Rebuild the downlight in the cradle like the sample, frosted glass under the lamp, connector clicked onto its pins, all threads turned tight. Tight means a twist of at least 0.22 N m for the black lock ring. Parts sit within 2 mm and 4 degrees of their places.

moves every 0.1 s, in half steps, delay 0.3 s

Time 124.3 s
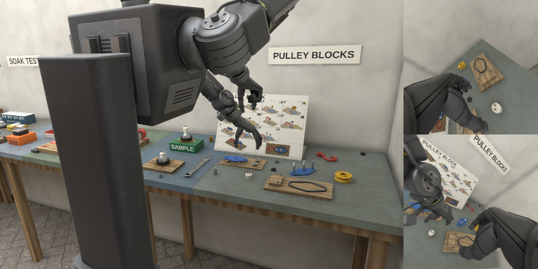C518 R536559490500600501578500562025t512514605i513565605m505537562r492534555l482532550e565466442 L539604516499600500403500524071t513502605i518419605m503419605r490419602l477421590e466506522

L500532498502472500500e509526491
L498538498502466500500e502538494
L496540500502464502500e502544494
L494532500500472502500e498534496
Le500520496
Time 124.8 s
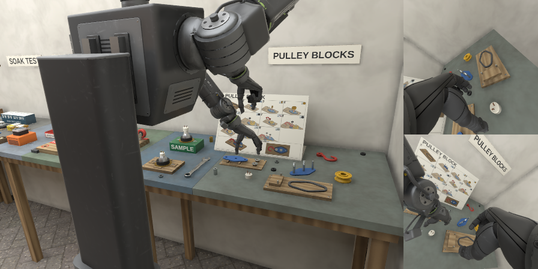C518 R536559490500600501578500562025t512514604i513565605m505537562r492534555l482532550e565466442 L540610516501600500400501504071t513502605i518419605m503419605r490419602l477421590e469508519

hold
hold
hold
hold
hold
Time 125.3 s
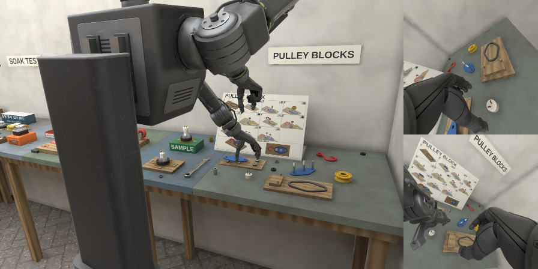C518 R536559490500600501578500562025t512514604i513565605m505537562r492534555l482532550e565466442 L540615516500600500401500488071t513502605i518419605m503419605r490419602l477421590e469514519

hold
R494498500 L496500500
hold
hold
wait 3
Lt500501500i500499500r500502500
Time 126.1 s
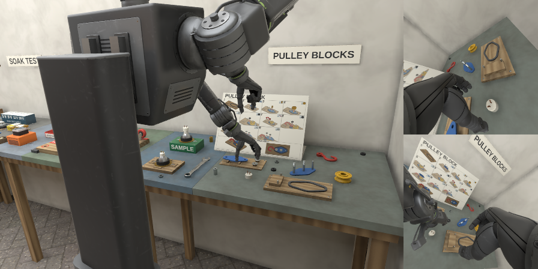C518 R536559490500600501578500562025t512514604i513565605m505537562r492534555l482532550e564466442 L540616516500600500401500488071t513502605i518419605m503419605r490419602l477421590e469514519

Lt500504500i501496500m501497500r500519498l500505501
Lt500506499i502493499m501494500r501541482l503529499
Lt500507499i502493499m502492500r502542464l506545480
Lr502527461l505538460
Lr501508472l502516463
Ll499500480
Ll500499495
